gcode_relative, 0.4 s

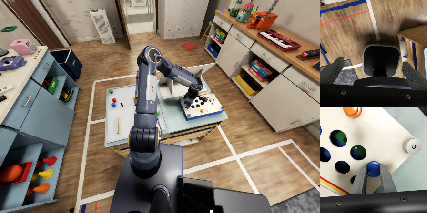R -178 -552 71, 0 0 -100, 44 90 0, 23. L 425 131 377, 0 0 -100, 0 -100 0, 110. Base. Head -83 57. Camera -21 -72 753, 7 -55 -83, -99 -12 0

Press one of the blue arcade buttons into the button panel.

T1 G91 G1 X0.6 Y0.2 Z-1.7 A0.0 B0.0 C0.0 S38.4
T2 G91 G1 X0.3 Y0.4 Z-0.1
